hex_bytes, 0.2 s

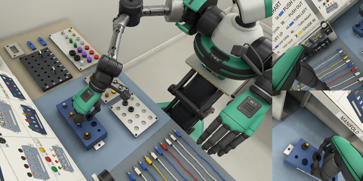R -89 626 320, 1 100 1, -74 1 -67, 11, tips 18 29 106, 18 64 108, 6 45 63, -10 42 56, -22 42 51. L 269 431 208, 0 100 0, 74 0 67, 96, tips 15 12 123, 21 -106 124, 4 -106 125, -13 -107 122, -28 -104 102. Base. Camera 727, 11 80 59, 99 -13 0

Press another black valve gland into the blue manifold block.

78092B83D800800800FFF800800800800800800800800800800800800800800800800800800800800800000800800800800800800800800800800800800800800800800800800
